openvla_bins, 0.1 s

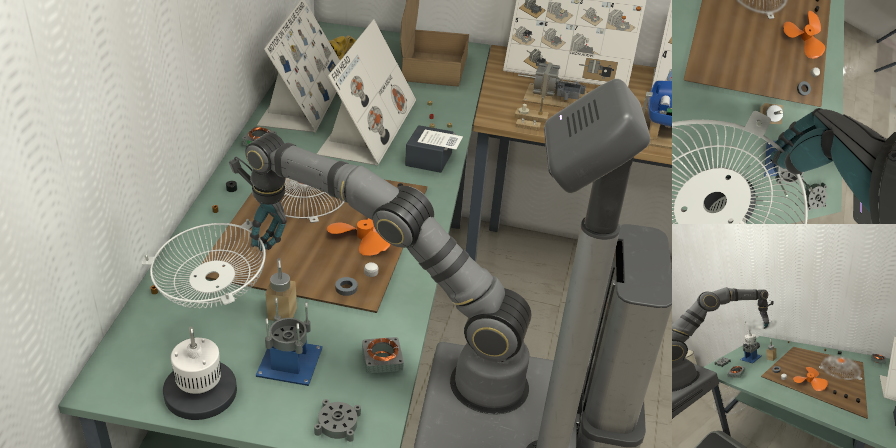R -164 39 1736, -49 85 19, 66 21 72, 3, tips 13 34 103, 17 48 104, 4 49 105. Base. Camera 1297, -1 -81 -59

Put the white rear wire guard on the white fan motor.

124 135 119 128 123 125 0 128 128 128 128 128 128 128 128 128 128 128 128
